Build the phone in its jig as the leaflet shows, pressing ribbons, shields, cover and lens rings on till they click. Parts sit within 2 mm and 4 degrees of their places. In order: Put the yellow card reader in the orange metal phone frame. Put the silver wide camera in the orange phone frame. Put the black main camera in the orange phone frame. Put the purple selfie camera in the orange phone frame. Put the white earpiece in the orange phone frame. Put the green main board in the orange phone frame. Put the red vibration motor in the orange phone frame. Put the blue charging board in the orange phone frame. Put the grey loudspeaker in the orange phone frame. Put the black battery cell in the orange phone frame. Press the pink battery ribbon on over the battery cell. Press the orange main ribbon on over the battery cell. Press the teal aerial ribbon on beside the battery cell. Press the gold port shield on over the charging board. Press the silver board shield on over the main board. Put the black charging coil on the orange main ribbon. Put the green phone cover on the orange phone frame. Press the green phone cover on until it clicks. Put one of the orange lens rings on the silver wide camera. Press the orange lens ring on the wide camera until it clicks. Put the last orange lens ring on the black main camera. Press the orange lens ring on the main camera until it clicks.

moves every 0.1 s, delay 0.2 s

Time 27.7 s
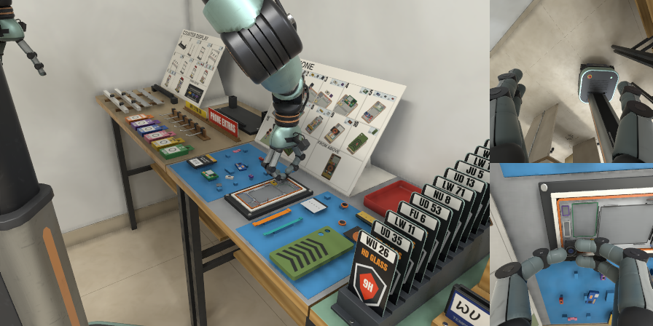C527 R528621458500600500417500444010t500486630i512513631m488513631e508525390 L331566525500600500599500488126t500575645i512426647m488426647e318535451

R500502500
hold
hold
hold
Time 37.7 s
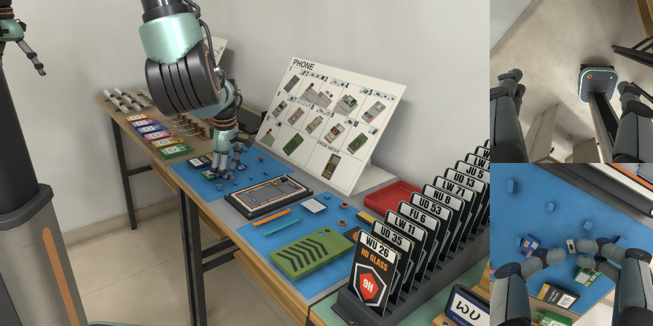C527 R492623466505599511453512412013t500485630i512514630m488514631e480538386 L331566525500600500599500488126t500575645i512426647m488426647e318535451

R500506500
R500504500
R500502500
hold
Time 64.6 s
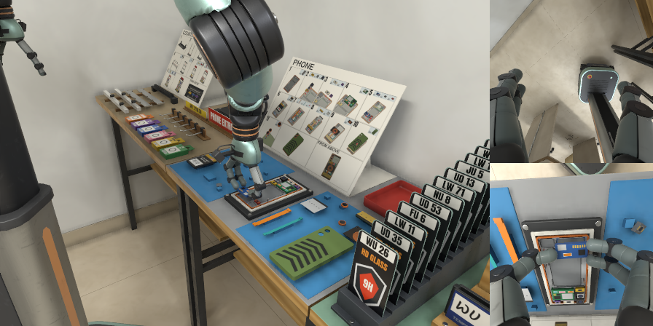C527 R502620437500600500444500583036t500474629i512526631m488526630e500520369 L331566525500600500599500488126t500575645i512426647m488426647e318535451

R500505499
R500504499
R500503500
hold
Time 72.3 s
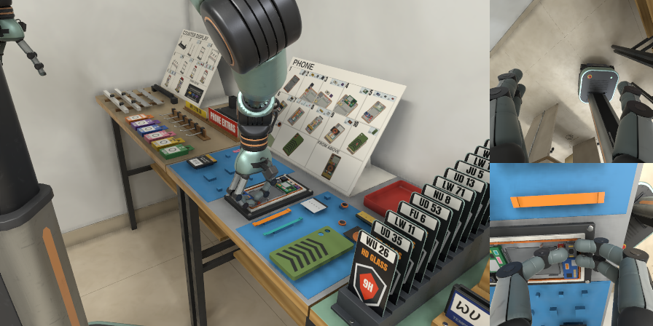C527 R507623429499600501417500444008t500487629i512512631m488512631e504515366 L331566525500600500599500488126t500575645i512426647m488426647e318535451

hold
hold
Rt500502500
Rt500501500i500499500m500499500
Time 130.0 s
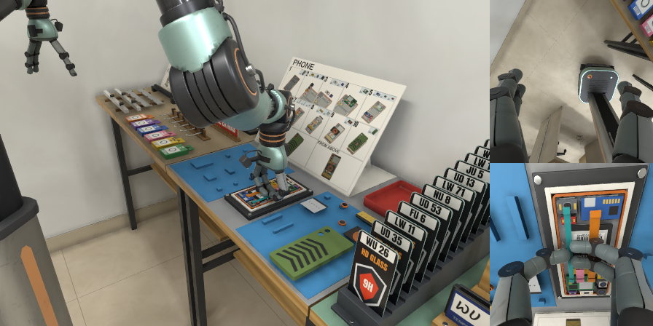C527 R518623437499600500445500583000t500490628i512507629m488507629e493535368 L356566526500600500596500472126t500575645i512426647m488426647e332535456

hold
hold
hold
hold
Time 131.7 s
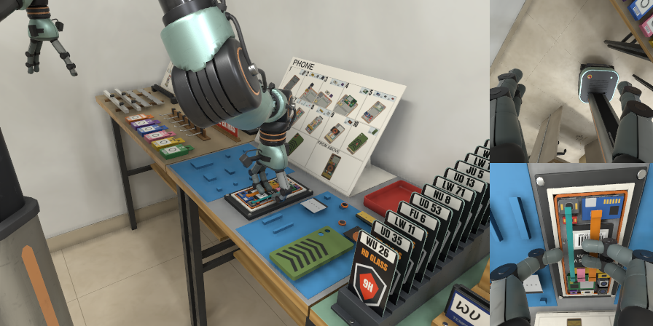C527 R518623437499600499445500583023t500481629i512521630m488521630e494534368 L356566527500600500596500472126t500575645i512426647m488426647e332534456

Ri500501502m500502502
Rm500501502
R499499500i500500501
R500497500i500500501m500501502
R503494498500503500500i500500501m500501502
R510492495500508500500i500498500m500500501
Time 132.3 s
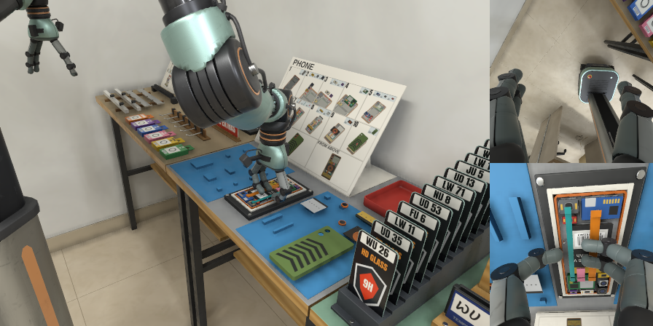C527 R517623437499600499445500583023t500481629i512520631m488520631e494534368 L356566527500600500596500472126t500575645i512426647m488426647e332535456

R520491491500516499500m500498499
R530493486501525499500m500497498
R537496483501531499500
R543497480501536499500
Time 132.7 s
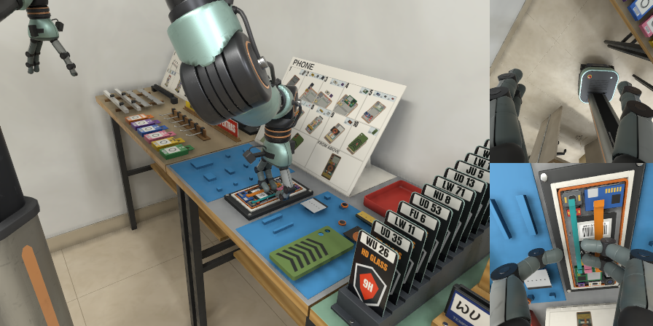C527 R523620435500600499458500591022t500481629i512519631m488520632e500530365 L356566527500600500596500472126t500575645i512426647m488426647e331535456

R544497481501536499500
R544498480501537499500
R543499481501537499500
R543499481502537499500
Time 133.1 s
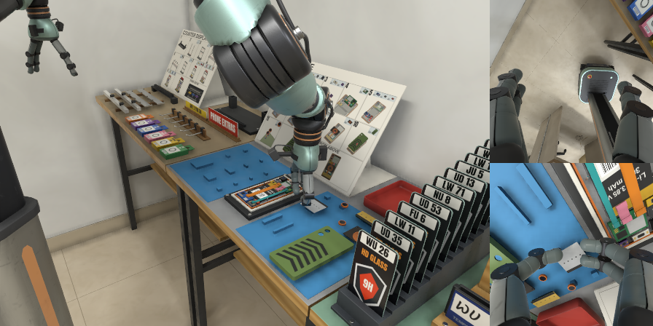C527 R541619428501600500507500600021t500481629i512519631m488518630e511522363 L356566527500600500596500472126t500575645i512426647m488426647e331535456

R543500481502536499500
R541501482502534499500
R537501483501531499500
R530501486501526499500
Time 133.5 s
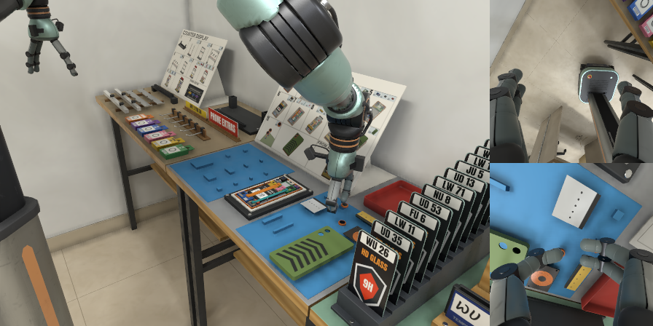C527 R558619420502600502556497583021t500481629i512519631m488518630e518518366 L356566527500600500596500472126t500575645i512426647m488426647e331535456

R521501490501518499500
R514501493501513499500
R508502495500508499500
R503502498
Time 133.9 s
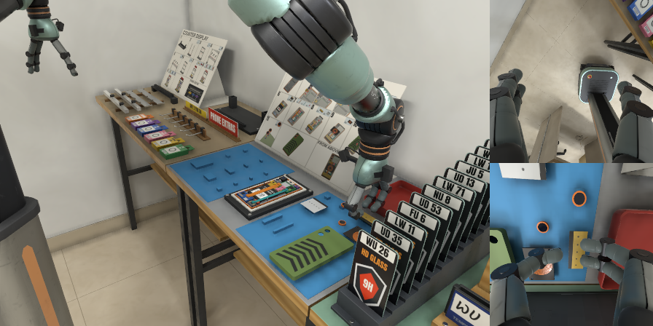C527 R570620415503600502580496560021t500481629i512519631m488518630e520517369 L356566527500600500596500472126t500575645i512426647m488426647e331535456

R501501498500501500500
hold
hold
R499499500
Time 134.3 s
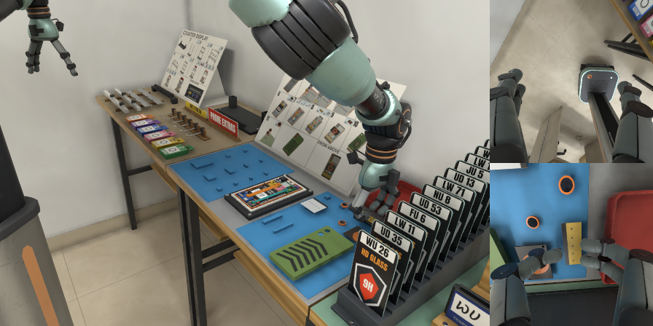C527 R572621414503600502583496555021t500481629i512519631m488518630e520518370 L356566527500600500596500472126t500575645i512426647m488426647e331535456

hold
R499501500t500498500i500502499m500502500
R499504500
R499506500
R499507500
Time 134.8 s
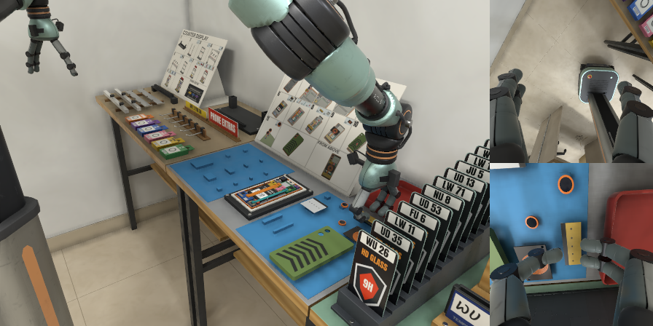C527 R572622414504600502583496555023t500479629i512520630m488519630e519518371 L356566527500600500596500472126t500575645i512426647m488426647e331535456

R500505499
R500502499
R499501499
hold
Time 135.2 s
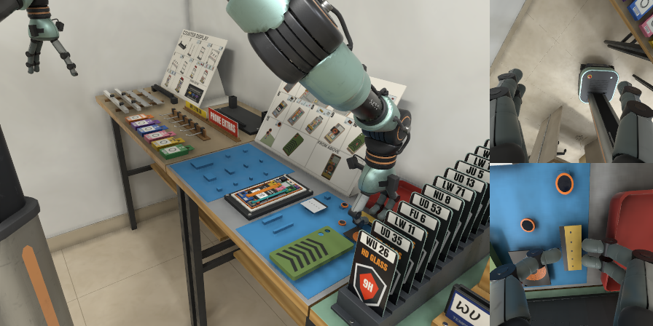C527 R572625414503600502583496555025t500479629i512520630m488520630e519520374 L356566527500600500596500472126t500575645i512426647m488426647e331535456

Ri500500501
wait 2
Rt500505500i500495500m500495500
hold
Ri500495500m500495500
Rt500500499i500499499m500499499
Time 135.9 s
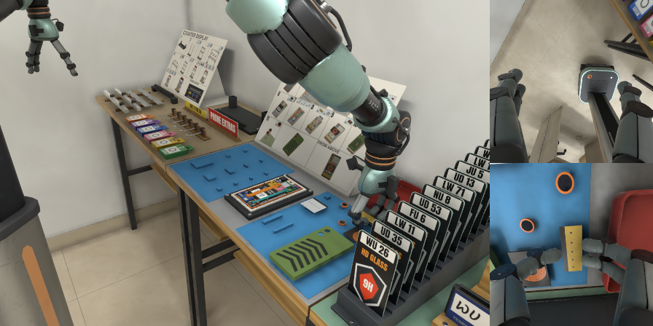C527 R572625414504600502583496555021t500481629i512518631m488518630e518520374 L356566527500600500596500472126t500575645i512426647m488426647e331535456

Rt500501498i500498498m500498498
hold
R499498499t500503499i500498499m500498499
R499495499
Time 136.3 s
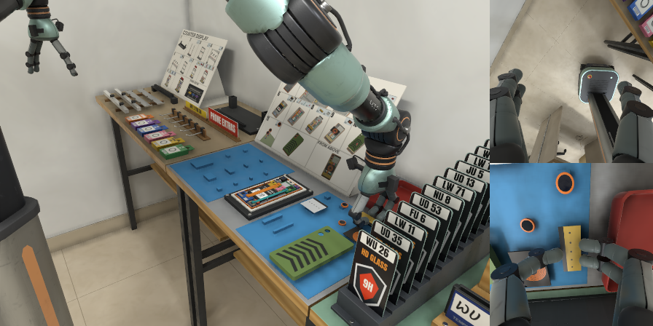C527 R572625414504600502583496555020t500481629i512517630m488517630e518520374 L356566527500600500596500472126t500575645i512426647m488426647e331535456

R496490500
R489484502i500498500
R474482507
R455485513500500501500
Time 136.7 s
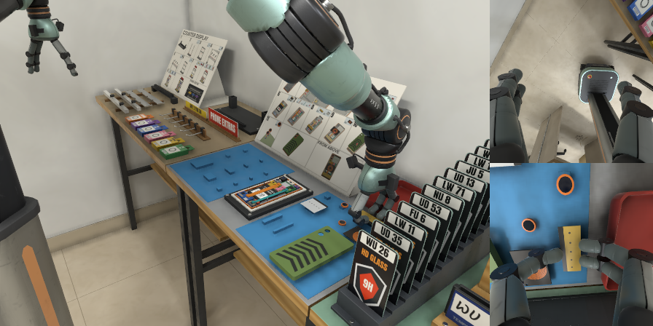C527 R571623415504600502583496555019t500481629i512517630m488517630e519518370 L356566527500600500596500472126t500575645i512426647m488426647e331535456

R442489517
R435492519499500501500
R433495520499500501500
R434497520499500502500
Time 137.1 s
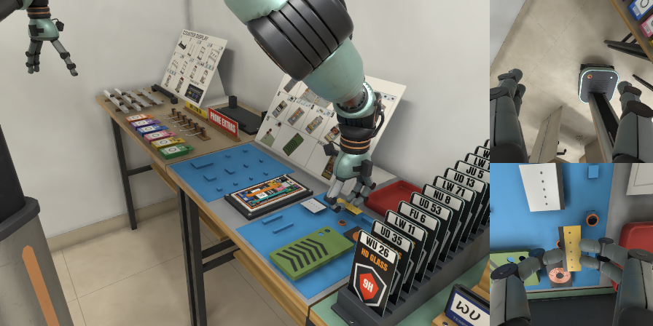C527 R553617420503600502583496555019t500481629i512517631m488517630e516517360 L356566526500600500596500472126t500575645i512426647m488426647e332535456

R433499520
R436499520
R441500518500500501500
R452500514
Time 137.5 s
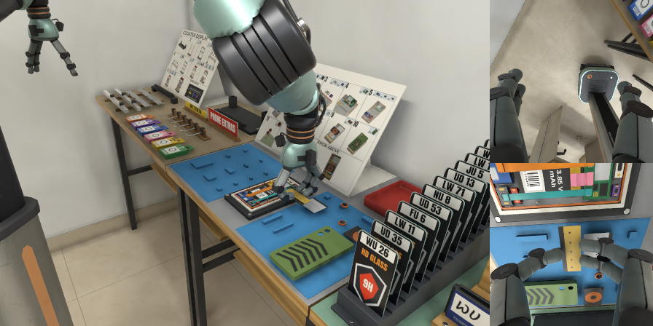C527 R525617429502600501583498555019t500481629i512517631m488517630e501527359 L356566527500600500596500472126t500575645i512426647m488426647e332535456

R464502510499500501500
R475503507
R484503504500499501500
R493502501
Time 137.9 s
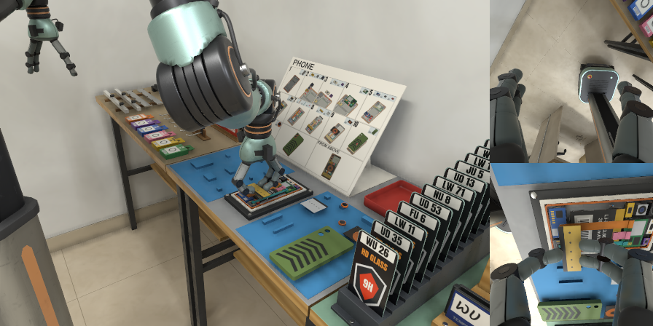C527 R507617434501600500583499555019t500481629i512517631m488517630e487534361 L356566527500600500596500472126t500575645i512426647m488426647e332535456

R498502500500500501500
hold
hold
hold
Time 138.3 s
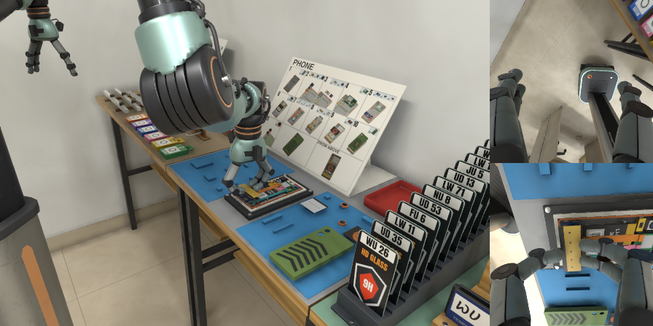C527 R504618435500600500583500556019t500481629i512517631m488517630e485535362 L356566527500600500596500472126t500575645i512426647m488426647e332535456

R499502499501500500500
R499506499
R499507499501501500500
R500505500
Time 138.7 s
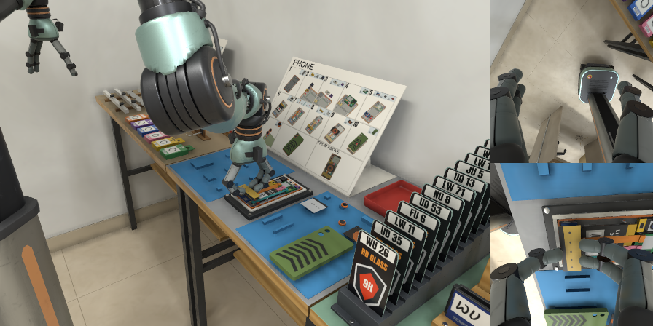C527 R504620435500600500583500556019t500481629i512517631m488517630e485535362 L356566527500600500596500472126t500575645i512426647m488426647e332535456

R500504500501500499500
R499503499
R499501499
hold
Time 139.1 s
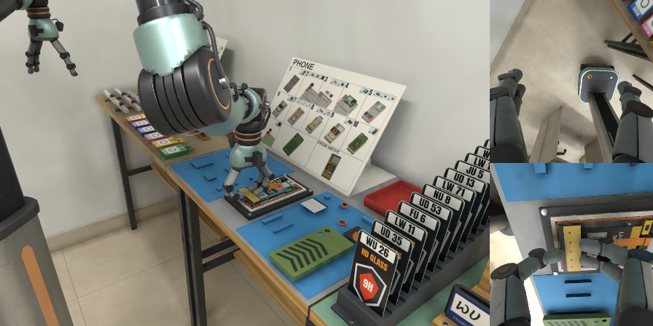C527 R504622435500600501583499555019t500481629i512517631m488517630e484536362 L356566527500600500596500472126t500575645i512426647m488426647e332535456

hold
R500503499
R500506499
R499509499
R499511499
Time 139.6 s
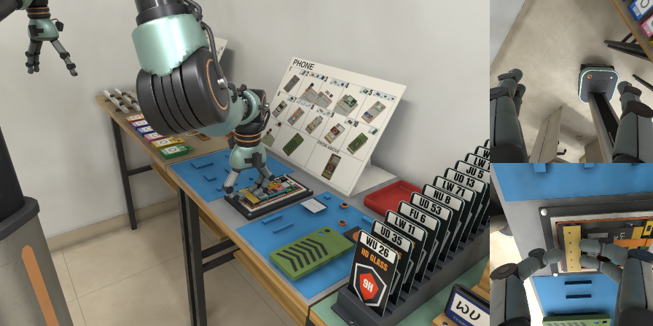C527 R504622435501600502583499555020t500481629i512517630m488517630e483536363 L356566526500600500596500472126t500575645i512426647m488426647e332534456

R499511499
R499509499
R499505499
R499501499
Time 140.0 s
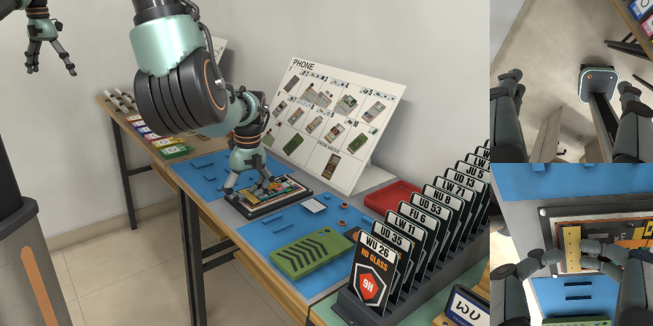C527 R504623435501600502583498555020t500480628i512517629m488517629e483536363 L356566526500600500596500472126t500575645i512426647m488426647e332534456

R499499499
R499499499
R499499499
hold
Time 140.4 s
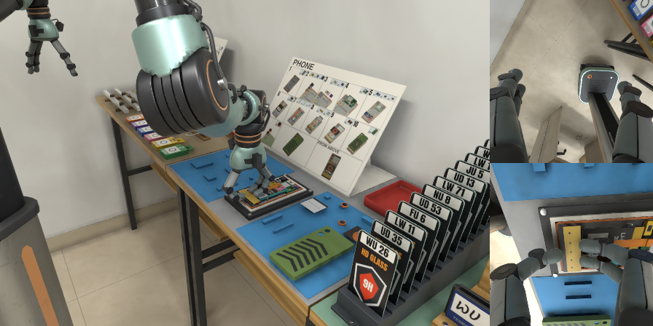C527 R504622435500600502583499555019t500481629i512517630m488517630e483536363 L356566527500600500596500472126t500575645i512426647m488426647e332535456

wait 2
Rt500502499i500498499
Rt500501500i500499500m500499500
Rt500499500i500501500m500501500
Rt500498500i500502500m500502500
hold
Ri500502500m500502500
R500499500t500499500
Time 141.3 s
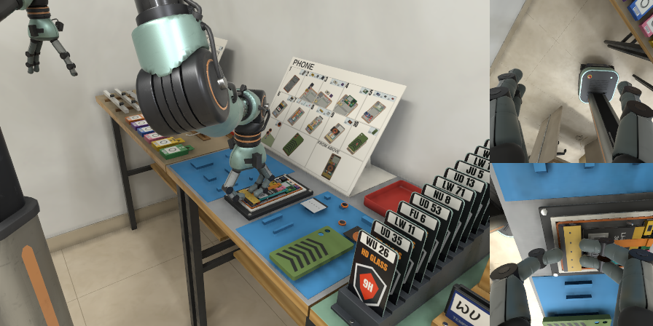C527 R504622435500600501583499555021t500480629i512518630m488518630e483536363 L356566527500600500596500472126t500575645i512426647m488426647e331535456

R500497500
R502495499
R510493497
R521493496
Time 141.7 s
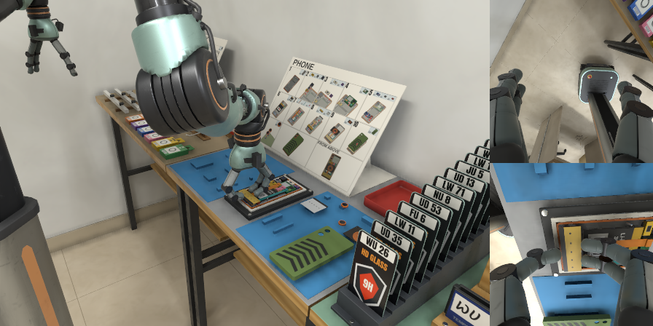C527 R504621435500600501583499555024t500479629i512520630m488520630e484536362 L356566527500600500596500472126t500575645i512426647m488426647e332535456

R537495494
R551497492
R557498491499500501500
R559499491
